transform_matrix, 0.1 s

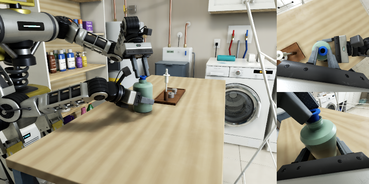R 536 98 44, 42 83 -37, 89 -45 0, 76. L 532 98 142, 36 -33 -87, -68 -73 0, 29. Camera 812 -598 293, -38 88 -28, 92 39 -1
right matrix: 0.167 0.893 0.418 0.536 0.333 -0.450 0.829 0.098 0.928 0.001 -0.372 0.044; gripper: 0.076
left matrix: 0.642 -0.679 0.355 0.532 -0.592 -0.734 -0.333 0.098 0.487 0.003 -0.874 0.142; gripper: 0.029

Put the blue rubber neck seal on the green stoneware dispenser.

right matrix: 0.166 0.893 0.418 0.536 0.334 -0.450 0.828 0.098 0.928 0.002 -0.373 0.042; gripper: 0.066
left matrix: 0.642 -0.679 0.355 0.532 -0.592 -0.734 -0.333 0.098 0.487 0.003 -0.874 0.135; gripper: 0.001
